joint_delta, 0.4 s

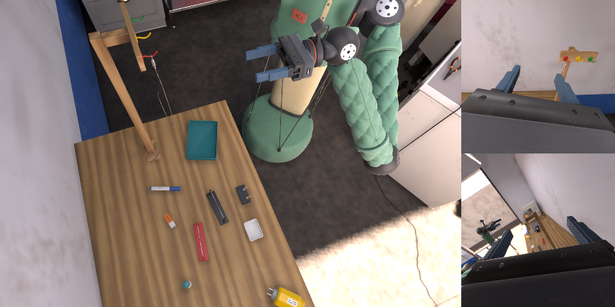R joints 43 66 34 100 -75 87 4, 527 -703 802, 82 57 -7, 54 -80 -25, 110. L joints 70 26 -30 121 -129 67 18, 732 3 712, 69 -72 -6, -72 -67 -17, 70. Torso joints 720. Camera 1177 159 1245, -38 -17 -91, -48 88 4

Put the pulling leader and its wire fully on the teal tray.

R500500499501500499501500 L494420430501359524565485
